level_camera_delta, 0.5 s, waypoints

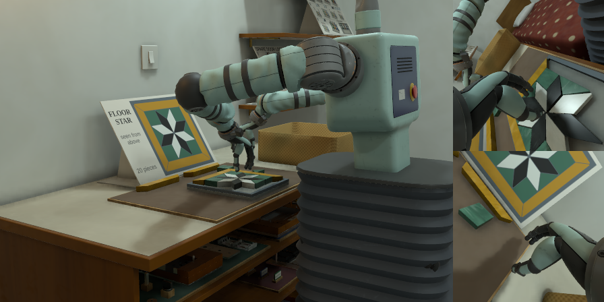R 61 354 1963, 0 100 0, -91 0 41, 54, tips 12 6 105, 20 73 105, 6 73 105. L 51 352 1656, -1 100 -1, -65 -2 -76, 38, tips 12 -14 105, 20 -65 106, 5 -65 105. Base. Camera 423, 0 18 98, 100 0 0

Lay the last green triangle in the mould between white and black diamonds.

R500500500500500500501t500500500i500500500m500500500 L531499583501392500501t500500500i500500500m500500500 B500500500
